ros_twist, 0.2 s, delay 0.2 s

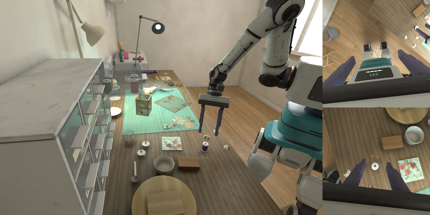R 339 -397 111, 45 16 -88, 32 -95 -1, 60. L 303 -36 499, 0 0 -100, 0 -100 0, 128. Camera 939 -250 556, -72 -49 -49, -58 81 3

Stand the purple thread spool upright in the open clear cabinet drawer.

right_twist: {linear: {x: -0.002, y: 0.000, z: -0.020}, angular: {x: 0.04, y: 0.00, z: 0.04}}
right_gripper: {position: 0.060}
left_twist: {linear: {x: 0.000, y: 0.000, z: 0.000}, angular: {x: 0.00, y: 0.00, z: 0.00}}
left_gripper: {position: 0.128}
